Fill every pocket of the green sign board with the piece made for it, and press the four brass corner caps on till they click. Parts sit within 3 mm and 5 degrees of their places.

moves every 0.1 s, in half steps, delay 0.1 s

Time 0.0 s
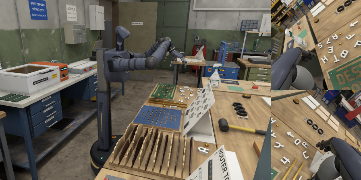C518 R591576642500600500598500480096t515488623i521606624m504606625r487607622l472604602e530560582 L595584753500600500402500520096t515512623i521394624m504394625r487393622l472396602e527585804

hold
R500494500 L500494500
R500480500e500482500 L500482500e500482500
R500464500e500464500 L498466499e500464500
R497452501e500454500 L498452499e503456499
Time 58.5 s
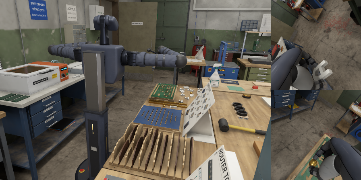C518 R546591685480598500503500600008t515530624i515561625m506545562r490543556l478541551e583554589 L408592731484598511441500419021t515478624i515430626m506455563r490457556l478458551e325553687

B569500500
B567500500
B565500500
B562500500
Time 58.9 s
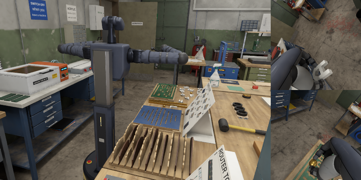C518 R556592713480598500503500600008t515530624i515561625m506545562r490543556l478541551e593554617 L418592759484598511441500419021t515478624i515430626m506455563r490457556l478458551e335553715

B559500500
B555500500
B552500500
B548500500
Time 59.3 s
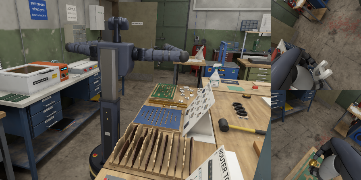C518 R564592737480598500503500600008t515530624i515561625m506545562r490543556l478541551e600554640 L426592784484598511441500419021t515478624i515430626m506455563r490457556l478458551e343553738

B544500500
B540500500
B536500500
B531500500
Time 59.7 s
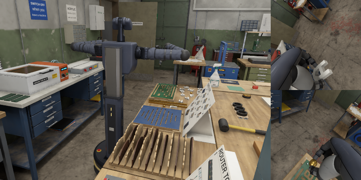C518 R570592755480598500503500600008t515530624i515561625m506545562r490543556l478541551e606554657 L432592801484598511441500419021t515478624i515430626m506455563r490457556l478458551e348553755

B526500500
B521500500
B517500500
B512500500
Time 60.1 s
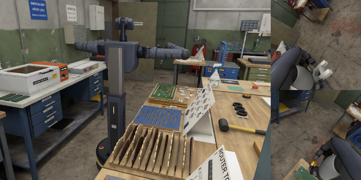C518 R573592765480598500503500600008t515530624i515561625m506545562r490543556l478541551e609554666 L435592812484598511441500419021t515478624i515430626m506455563r490457556l478458551e351553765

B506500500
B502500499
B500500495
B500500488
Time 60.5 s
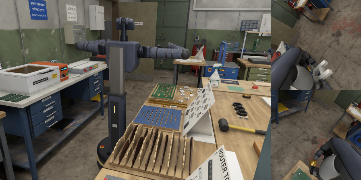C518 R574592768480598500503500600008t515530624i515561625m506545562r490543556l478541551e610554667 L436592814484598511441500419021t515478624i515430626m506455563r490457556l478458551e352553767

B500500481
B500500474
R503500499 L503500502 B500500467
B500500460
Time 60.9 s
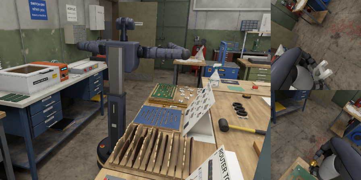C518 R579592761480598502509500600008t515530624i515561625m506545562r490543556l478541551e608554657 L444592816485598512436500423021t515478624i515430626m506455563r490457556l478458551e358553776

B500500455
R501500498 B500500449
L501500498 B500500444
B500500439
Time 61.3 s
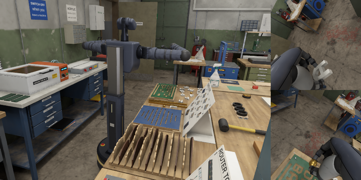C518 R587591747480598504521500598008t515530624i515561625m506545562r490543556l478541551e603554642 L460592818487598514427500431021t515478624i515430626m506455563r490457556l478458551e368553787

B500500434
R499500497 B500500429
B500500426
B500500423
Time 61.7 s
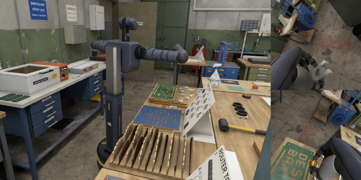C518 R597592719482598509543500590008t515530624i515561625m506545562r490543556l478541551e586554610 L489592817490598517414500449021t515478624i515430626m506455563r490457556l478458551e397553810

B500500421
L502500501 B500500419
B500500417
B500500416
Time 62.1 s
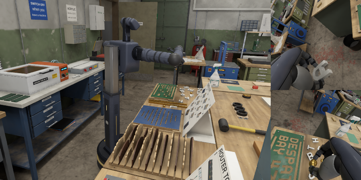C518 R600592688484598513563500577008t515530624i515561625m506545562r490543556l478541551e563554584 L520592809494598519404500472021t515478624i515430626m506455563r490457556l478458551e428553825

L499498497 B500500415
B500500416
Rt502511497i502491497 B500500417
B500500418
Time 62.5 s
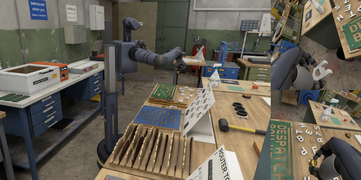C518 R595592655488598516581500559008t515530624i515561625m506545562r490543556l478541551e534554564 L548592793499598519400500497021t515478624i515430626m506455563r490457556l478458551e464553831

B500500420
B500500423
B500500426
L499500502 B500500429
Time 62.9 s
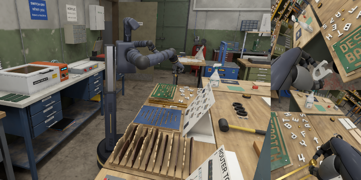C518 R583592627492598519593500538008t516531624i516562625m506545562r490543556l478541551e502554553 L570592771504598519402500521021t515478624i515430626m506455563r490457556l478458551e497553829

B500500434
B500500439
B500500444
L499500502 B500500449
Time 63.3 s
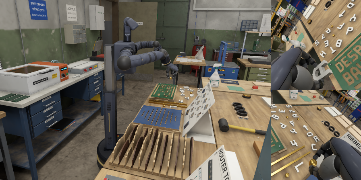C518 R569592606496598520598500519008t516531624i516562625m506545562r490543556l478541551e476554550 L584592750508598518408500540021t515478624i515430626m506455563r490457556l478458551e523553822

B500500455
B500500462
R502500501 B500500468
L499500502 B500500474
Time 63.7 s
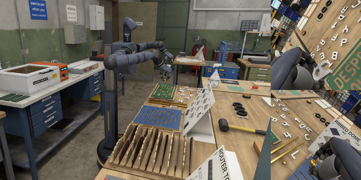C518 R557592594499598520600500506008t516531624i516562625m506545562r490543556l478541551e459554550 L591592735510598517414500551021t515478624i515430626m506455563r490457556l478458551e538553814

B500500481
R501498503 L499500502 B500500488
hold
hold
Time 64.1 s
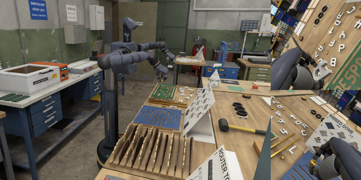C518 R552591590500598520600500501008t516531624i516562625m506545562r490543556l478541551e453554551 L593592729511598516417500556021t515478624i515430626m506455563r490457556l478458551e543553812

hold
L504514493500510500500 B500500500
L506530485500520500500
L501550475498534499500
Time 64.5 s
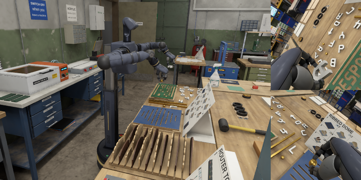C518 R552591590500598520600500501008t516531624i516562625m506545562r490543556l478541551e454554551 L594594728511598516420500560021t515478624i515430626m506455563r490457556l478458551e543553812

L493566468498544499500
L487580462498554499500
L481590457498562499500
L483596453498566499500
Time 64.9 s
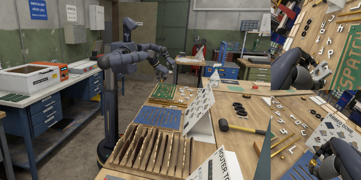C518 R552591590500598520600500501008t516531624i516562625m506545562r490543556l478541551e454554551 L592609720516598510446500584021t515478624i515430626m506455563r490457556l478458551e545557811

L488596454497566498500
L492598458497566498500
L493598464498564499500e548522465
L494588471498556499500
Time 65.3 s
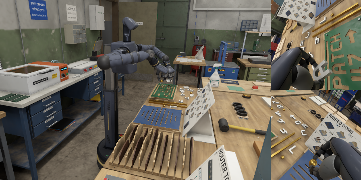C518 R552591590500598520600500501008t516531624i516562625m506545562r490543556l478541551e454554551 L590630711519598500492501600021t515478624i515430626m506455563r490457556l478458551e554562805

L498572480497548498500
L497556489498536499500
L499536495498524499500
L498518499500512500500
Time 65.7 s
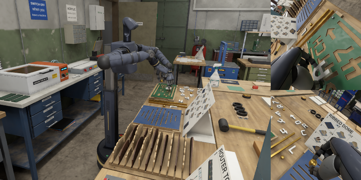C518 R552591590500598520600500501008t516531624i516562625m506545562r490543556l478541551e453554551 L589645706519598493524502597021t515478624i515430626m506455563r490457556l478458551e559567799

L499506502500504500500
hold
L500498500
hold
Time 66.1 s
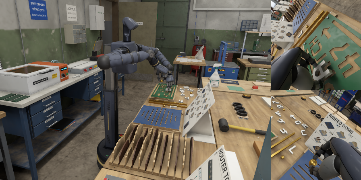C518 R552591590500598520600500501008t516531624i516562625m506545562r490543556l478541551e453554551 L589646706518598492527503596021t515478624i515430626m506455563r490457556l478458551e559568799

hold
L498504499499502502500
L498508499
L498510499499502502500
L500512500
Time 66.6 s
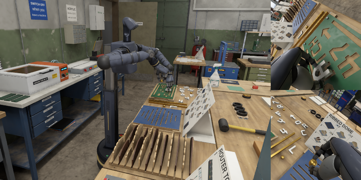C518 R552591590500598520600500501008t516531624i516562625m506545562r490543556l478541551e453554551 L589648706518598491528504596021t515478624i515430626m506455563r490457556l478458551e560569798

L500512500
L500508500
L500504500
L500504500
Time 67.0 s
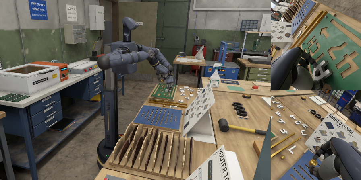C518 R552591590500598520600500501008t516531624i516562625m506545562r490543556l478541551e453554551 L589650706517598491528504596021t515478624i515430626m506455563r490457556l478458551e560570798

hold
hold
Lt500495500i500506499
L500504500t500501500i500501500
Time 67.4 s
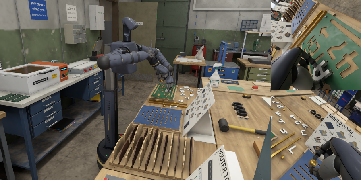C518 R552591590500598520600500501008t516531624i516562625m506545562r490543556l478541551e453554551 L589650706517598491528504596021t515478624i515430626m506455563r490457556l478458551e560570798

L499502502t500502500i500498500
L499500502t500503500i500497500
L500486500t500503500i500496500
L500474500t500505500i500493500m500501503r500501502l500501501
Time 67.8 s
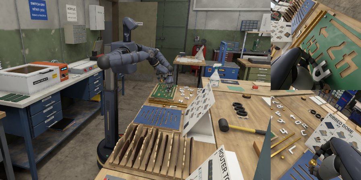C518 R552591590500598520600500501008t516531624i516562625m506545562r490543556l478541551e453554551 L589650706517598491528504596025t515481625i515428626m506455563r490457556l478458551e560569798

Rt503511497i501491497 L500466500t500503500m500500506r500500504l501502505
L500466500m500500506r500501504l500501504
L500478500m500500506l500501503
Lm500501505r500503504l500501504
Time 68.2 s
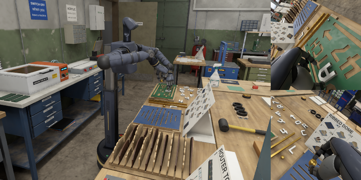C518 R552591590500598520600500501008t517531624i516562625m506545562r490543556l478541551e453554551 L589643706517598491528504596031t515485625i515421626m506456569r490458560l478460555e559567799

Lr500502505l501501504
Rt500511497i501490497 L500500500m500500502
R501502503 L500496500
R505508512 L500480500500492500500r500500501l500500501e496486507
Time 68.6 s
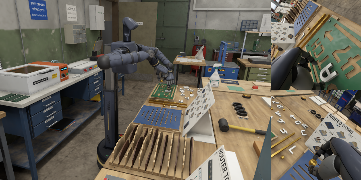C518 R552591590500598520600500501008t517531624i516562625m506545562r490543556l478541551e454554550 L589643706517598491528504596031t515485625i515421626m506456574r490460565l479461559e559567799

R513516526 L501460503501480503500e490478513
R521528544 L503436511501462505500e476470525
R529538558499502497500 L505418524502444508500e462466534
R534546570 L510402538502430513500e450462543
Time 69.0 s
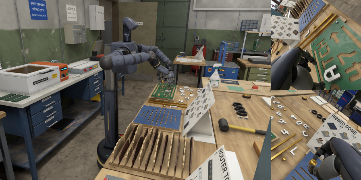C518 R556596597500598520600500500008t517531624i515562625m506545562r490543556l478541551e462555549 L589632708516599495507503600031t515485625i515421626m506456574r490460566l478461560e554561805

R536550581 L512392551501420514500
R540554583500502500500 L513390558499416513500
R542554584 L514392559497418512500
R540554583499502497500t499511497 L515404555496426511500
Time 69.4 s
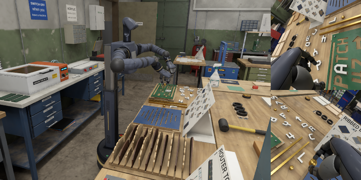C518 R564608614500598520600500499008t517531624i515562625m506545562r490543556l478541551e483561549 L591609720507600502450502587031t515485625i515421626m506456574r490460566l478461560e541555813

R540554583 L512420546494438510500
R540554583501502498500e598540534 L508442535496456507500
R540554583501502498500 L505462524497470505500
R541554581499502497500 L503482511
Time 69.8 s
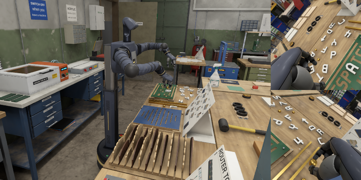C518 R573619633502598520600499498008t515531624i515562625m506545562r490543556l478541551e505570557 L593593729501600500420501559031t515485625i515421626m506456574r490460566l478461560e536554815

R541556581 L501496503502496501500
R539558580499502497500
R537560577499504497500e565546563 L498500499500500500500
R529558563
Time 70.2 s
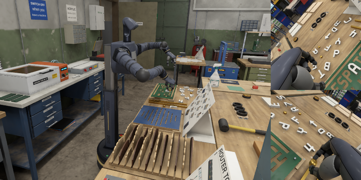C518 R581630648503598520600498497008t515531624i515562625m506545562r490543556l478541551e518579567 L594592730500600500417500556031t515485625i515421626m506456574r490460566l478461560e537553815

R520554546
R511546525 L500498500
R506534510
R501518503
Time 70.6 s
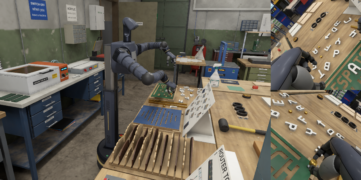C518 R586642659504598519600497496008t515531624i515562625m506545562r490543556l478541551e525587577 L594592730500600500417500556031t515485625i515421626m506456574r490460566l478461560e537554815

hold
hold
hold
R498504499
R496508500
